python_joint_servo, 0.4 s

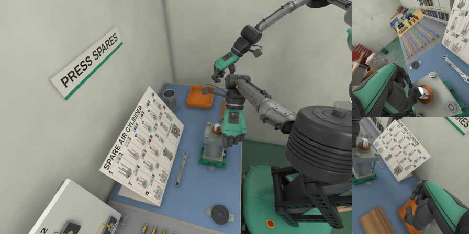R joints 115 68 -126 115 75 -39 28, 481 -227 229, -1 1 -100, 90 43 0, 8, tips 17 30 106, 18 64 108, 6 44 74, -10 40 66, -21 39 60. L joints 95 12 -111 86 86 -106 167, 440 75 183, 0 -1 -100, 7 -100 1, 3, tips 17 -33 107, 18 -58 108, 7 -44 74, -9 -40 65, -21 -39 59. Torso joints 359. Base. Camera 475 453 729, 25 -63 -74, -96 -26 -10
right.servo_j([2.002, 1.190, -2.194, 2.004, 1.311, -0.686, 0.495])
right.gripper.move(0.008)
right.move_thumb(0.017, 0.030, 0.106)
right.move_index(0.018, 0.064, 0.108)
right.move_middle(0.006, 0.044, 0.074)
right.move_ring(-0.010, 0.040, 0.066)
right.move_little(-0.021, 0.039, 0.060)
left.servo_j([1.659, 0.218, -1.935, 1.508, 1.506, -1.847, 2.911])
left.gripper.move(0.003)
left.move_thumb(0.017, -0.033, 0.107)
left.move_index(0.018, -0.058, 0.108)
left.move_middle(0.007, -0.044, 0.074)
left.move_ring(-0.009, -0.040, 0.065)
left.move_little(-0.021, -0.039, 0.059)
torso.move(0.359)
base.move(0.000, 0.000, 0.000)

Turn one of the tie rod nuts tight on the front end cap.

right.servo_j([2.005, 1.193, -2.193, 2.006, 1.314, -0.689, 0.492])
right.move_thumb(0.017, 0.031, 0.106)
right.move_index(0.017, 0.063, 0.108)
right.move_middle(0.006, 0.043, 0.073)
right.move_little(-0.021, 0.039, 0.059)
left.servo_j([1.702, 0.254, -1.972, 1.629, 1.406, -1.785, 2.756])
left.gripper.move(0.000)
left.move_thumb(0.018, -0.038, 0.104)
left.move_index(0.020, -0.053, 0.105)
left.move_middle(0.007, -0.044, 0.071)
left.move_ring(-0.010, -0.040, 0.063)
left.move_little(-0.021, -0.039, 0.057)
torso.move(0.358)
